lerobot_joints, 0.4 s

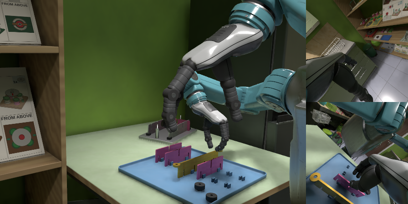R joints -42 56 72 130 126 -109 -85, 222 -391 93, -3 6 -100, -29 96 7, 18, tips 15 30 124, 22 63 125, 4 63 125. L joints 115 8 -60 94 61 -115 72, 543 6 294, 0 0 -100, -100 0 0, 96, tips 15 12 123, 21 -106 124, 4 -106 125. Torso joints 148. Base. Camera 809 391 400, -42 -89 -18, -91 42 3
{"right_j1.pos": -42.3, "right_j2.pos": 56.3, "right_j3.pos": 72.2, "right_j4.pos": 130.0, "right_j5.pos": 125.5, "right_j6.pos": -109.0, "right_j7.pos": -84.7, "right_grip.pos": 19, "right_thumb_x.pos": 14.8, "right_thumb_y.pos": 30.0, "right_thumb_z.pos": 123.9, "right_index_x.pos": 21.6, "right_index_y.pos": 63.2, "right_index_z.pos": 125.2, "right_middle_x.pos": 4.3, "right_middle_y.pos": 63.1, "right_middle_z.pos": 124.8, "left_j1.pos": 115.5, "left_j2.pos": 8.0, "left_j3.pos": -59.8, "left_j4.pos": 94.2, "left_j5.pos": 61.3, "left_j6.pos": -115.1, "left_j7.pos": 72.1, "left_grip.pos": 100, "left_thumb_x.pos": 15.2, "left_thumb_y.pos": 12.0, "left_thumb_z.pos": 123.1, "left_index_x.pos": 21.2, "left_index_y.pos": -105.7, "left_index_z.pos": 124.2, "left_middle_x.pos": 4.1, "left_middle_y.pos": -106.2, "left_middle_z.pos": 125.3, "t1.pos": 147.7, "forward.pos": 0.0, "left.pos": 0.0, "turn_left.pos": 0.0}

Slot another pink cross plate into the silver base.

{"right_j1.pos": -42.2, "right_j2.pos": 56.2, "right_j3.pos": 69.4, "right_j4.pos": 130.4, "right_j5.pos": 123.6, "right_j6.pos": -107.9, "right_j7.pos": -87.1, "right_grip.pos": 19, "right_thumb_x.pos": 14.6, "right_thumb_y.pos": 29.9, "right_thumb_z.pos": 123.9, "right_index_x.pos": 21.5, "right_index_y.pos": 62.6, "right_index_z.pos": 125.2, "right_middle_x.pos": 4.3, "right_middle_y.pos": 62.7, "right_middle_z.pos": 124.8, "left_j1.pos": 115.5, "left_j2.pos": 8.1, "left_j3.pos": -59.8, "left_j4.pos": 94.2, "left_j5.pos": 61.3, "left_j6.pos": -115.1, "left_j7.pos": 72.1, "left_grip.pos": 100, "left_thumb_x.pos": 15.2, "left_thumb_y.pos": 12.0, "left_thumb_z.pos": 123.1, "left_index_x.pos": 21.2, "left_index_y.pos": -105.7, "left_index_z.pos": 124.2, "left_middle_x.pos": 4.1, "left_middle_y.pos": -106.2, "left_middle_z.pos": 125.3, "t1.pos": 147.7, "forward.pos": 0.0, "left.pos": 0.0, "turn_left.pos": 0.0}
